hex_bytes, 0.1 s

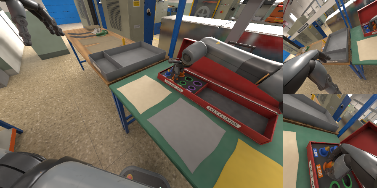R 221 364 519, 0 100 0, 12 0 99, 16, tips 17 31 123, 25 61 124, 6 66 125, -14 43 56. L -342 96 380, 0 100 0, -25 0 -97, 96, tips 17 13 122, 29 -106 123, 6 -107 125, -18 -107 121. Base. Head 14 46. Camera 418, 0 72 70, 100 0 0

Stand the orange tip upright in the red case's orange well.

800800800800800800F8C7F97A681A80082680D80084781A800800800800800800800800800000800800800800800800800800800800800800800800800800800
